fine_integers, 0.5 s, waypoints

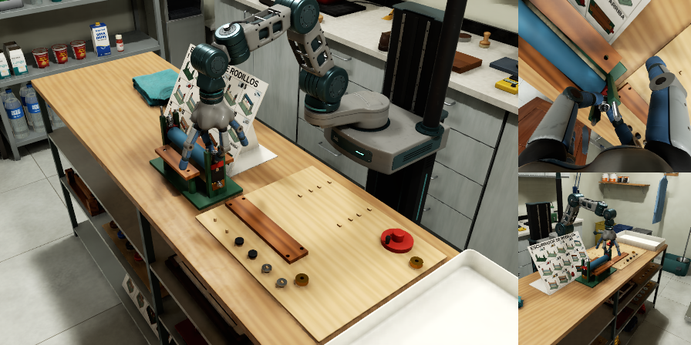R 629 -18 151, 0 0 -100, -2 100 0, 14, tips 0 -16 156, 98 0 156, 0 16 156, -98 0 156. Base. Camera 1209 986 875, -48 -67 -56, -81 59 0
62886,-1756,15110,-317,31396,-11,1366,0,-1635,15636,9753,0,15560,0,1631,15629,-9790,0,15579,0,0,0

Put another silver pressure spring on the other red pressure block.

62901,-1750,15098,-312,31402,-13,3657,0,-2813,15699,11317,0,14653,0,2811,15703,-11348,0,14675,-2,2,-1
